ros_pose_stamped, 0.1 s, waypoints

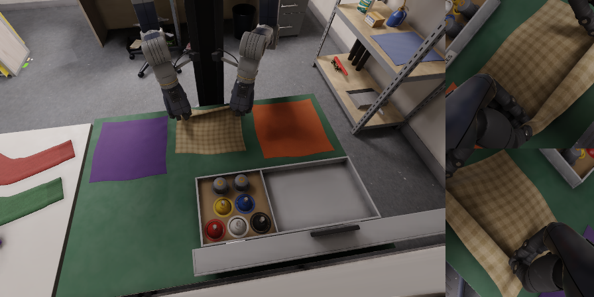R 353 -125 44, -35 0 -94, 90 27 -34, 0, tips 19 52 120, 23 56 127, 8 50 126, -12 47 122, -28 49 109. L 365 57 42, -34 0 -94, -89 32 32, 0, tips 16 -32 123, 20 -46 124, 3 -46 125, -12 -47 122, -27 -49 110. Base. Camera 904 -60 638, -53 7 -84, 14 99 -1
right_pose: {position: {x: 0.3532, y: -0.1248, z: 0.0445}, orientation: {x: -0.595, y: -0.784, z: 0.108, w: 0.139}}
right_gripper: {position: 0.0000}
right_thumb: {thumb_x: 0.0195, thumb_y: 0.0517, thumb_z: 0.1197}
right_index: {index_x: 0.0230, index_y: 0.0564, index_z: 0.1270}
right_middle: {middle_x: 0.0077, middle_y: 0.0505, middle_z: 0.1256}
right_ring: {ring_x: -0.0120, ring_y: 0.0469, ring_z: 0.1216}
right_little: {little_x: -0.0280, little_y: 0.0491, little_z: 0.1094}
left_pose: {position: {x: 0.3646, y: 0.0572, z: 0.0421}, orientation: {x: 0.573, y: -0.801, z: -0.102, w: 0.139}}
left_gripper: {position: 0.0000}
left_thumb: {thumb_x: 0.0156, thumb_y: -0.0321, thumb_z: 0.1235}
left_index: {index_x: 0.0196, index_y: -0.0461, index_z: 0.1241}
left_middle: {middle_x: 0.0034, middle_y: -0.0456, middle_z: 0.1253}
left_ring: {ring_x: -0.0123, ring_y: -0.0465, ring_z: 0.1220}
left_little: {little_x: -0.0272, little_y: -0.0492, little_z: 0.1095}
base: {forward: 0.0000, left: 0.0000, turn_left: 0.000}

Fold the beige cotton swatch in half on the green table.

right_pose: {position: {x: 0.3391, y: -0.1246, z: 0.0355}, orientation: {x: -0.602, y: -0.783, z: 0.097, w: 0.127}}
right_thumb: {thumb_x: 0.0213, thumb_y: 0.0795, thumb_z: 0.0998}
right_index: {index_x: 0.0187, index_y: 0.0271, index_z: 0.1121}
right_middle: {middle_x: 0.0055, middle_y: 0.0395, middle_z: 0.1186}
right_ring: {ring_x: -0.0120, ring_y: 0.0470, ring_z: 0.1216}
right_little: {little_x: -0.0278, little_y: 0.0500, little_z: 0.1094}
left_pose: {position: {x: 0.3543, y: 0.0575, z: 0.0351}, orientation: {x: 0.570, y: -0.807, z: -0.091, w: 0.127}}
left_gripper: {position: 0.0005}
left_thumb: {thumb_x: 0.0175, thumb_y: -0.0503, thumb_z: 0.1173}
left_index: {index_x: 0.0194, index_y: -0.0349, index_z: 0.1188}
left_middle: {middle_x: 0.0049, middle_y: -0.0407, middle_z: 0.1223}
left_ring: {ring_x: -0.0123, ring_y: -0.0471, ring_z: 0.1220}
left_little: {little_x: -0.0279, little_y: -0.0502, little_z: 0.1095}
base: {forward: 0.0007, left: 0.0000, turn_left: 0.000}
